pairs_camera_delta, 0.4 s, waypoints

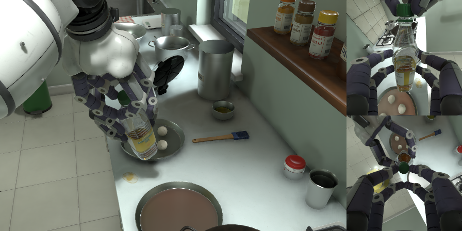R -125 -29 792, 10 55 83, 98 8 -18, 29, tips 29 -28 234, 29 27 234, -29 9 228, -29 -10 228. L -106 24 932, 52 78 -35, -86 48 -20, 64, tips 30 45 233, 29 -45 233, -29 -43 233, -29 46 234. Camera 1678, 0 -82 -58

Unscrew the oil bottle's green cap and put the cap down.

R: position x=+17 y=-7 z=-6 rotation rx=-3.9 ry=-18.9 rz=-29.1 grip=-15 thumb thumb_x=+0 thumb_y=+29 thumb_z=-12 index index_x=+2 index_y=-42 index_z=-19 middle middle_x=+0 middle_y=-23 middle_z=-11 ring ring_x=+0 ring_y=+23 ring_z=-11 | L: position x=+0 y=+1 z=+1 rotation rx=+0.7 ry=+0.5 rz=-0.3 grip=-15 thumb thumb_x=+0 thumb_y=-25 thumb_z=-7 index index_x=+0 index_y=+38 index_z=-12 middle middle_x=+0 middle_y=+36 middle_z=-12 ring ring_x=+0 ring_y=-40 ring_z=-13
